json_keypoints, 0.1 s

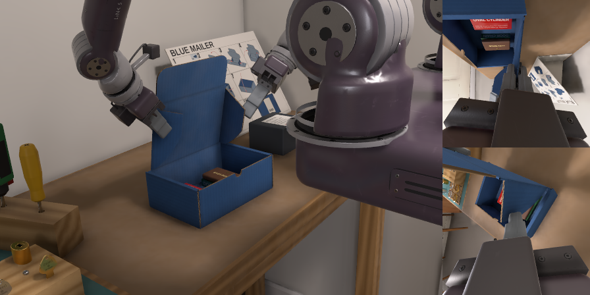R 461 -115 1016, 22 65 -72, 59 -68 -44, 0. L 520 83 1020, 13 -64 -76, 97 -6 22, 8. Base. Camera -181 642 1300, 65 -68 -35, -73 -68 -5
{"right": {"points": [434.6, -193.7, 1103.2, 455.4, -108.4, 1020.8, 467.2, -122.1, 1012.1]}, "left": {"points": [504.2, 160.4, 1110.9, 533.6, 82.5, 1023.3, 506.1, 84.2, 1017.1]}, "base": [0.0, 0.0, 0.000]}

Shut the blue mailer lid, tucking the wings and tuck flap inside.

{"right": {"points": [418.5, -193.3, 1088.4, 439.0, -108.0, 1005.9, 450.8, -121.7, 997.1]}, "left": {"points": [473.1, 159.5, 1100.7, 511.8, 82.6, 1016.5, 493.2, 83.8, 1009.2]}, "base": [0.0, 0.1, 0.000]}
